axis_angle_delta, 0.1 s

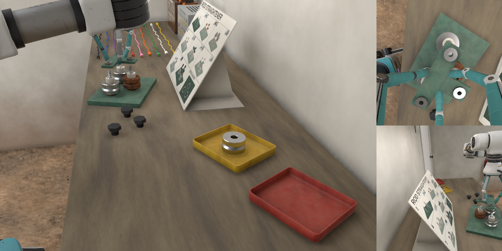R 562 40 123, 0 0 -100, 71 -71 0, 42, tips 0 -30 199, 22 13 199, -22 14 198. Base. Camera 72 -1002 465, 53 71 -46, 80 -60 0

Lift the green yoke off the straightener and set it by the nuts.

position: -2.2 -4.8 0.1; rotation: 0.07 0.18 -0.98 0.5; gripper: 2.7; thumb: 0.0 1.7 -0.4; index: -1.7 -1.4 -0.6; middle: 1.5 -1.1 -0.5
base: 0.0 0.0 0.0
